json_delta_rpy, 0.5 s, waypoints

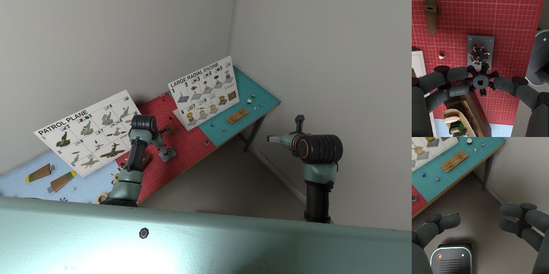R 460 -265 317, 60 -5 -80, 1 -100 8, 48, tips 0 -34 129, 12 32 130, -12 31 131. L 477 253 125, 10 -2 -99, -74 -67 -6, 30, tips 0 25 129, 12 -22 130, -12 -22 130. Base. Camera 120 5 863, 50 4 -86, 8 -100 0

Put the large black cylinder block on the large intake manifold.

{"right": {"position": {"x": -0.4, "y": 0.1, "z": 0.1}, "thumb": {"thumb_x": 0.0, "thumb_y": 0.1, "thumb_z": 0.0}, "index": {"index_x": 0.0, "index_y": 0.1, "index_z": -0.1}, "middle": {"middle_x": 0.0, "middle_y": 0.1, "middle_z": -0.1}}, "left": {"position": {"x": 13.0, "y": -5.2, "z": -37.7}, "rotation": {"roll": -1.1, "pitch": 9.3, "yaw": -0.2}, "grip": 0.12, "thumb": {"thumb_x": 0.0, "thumb_y": -3.0, "thumb_z": -1.1}, "index": {"index_x": 0.0, "index_y": 2.4, "index_z": -0.7}, "middle": {"middle_x": 0.0, "middle_y": 2.3, "middle_z": -0.7}}, "base": {"forward": 0.1, "left": 0.3, "turn_left": 0.0}}
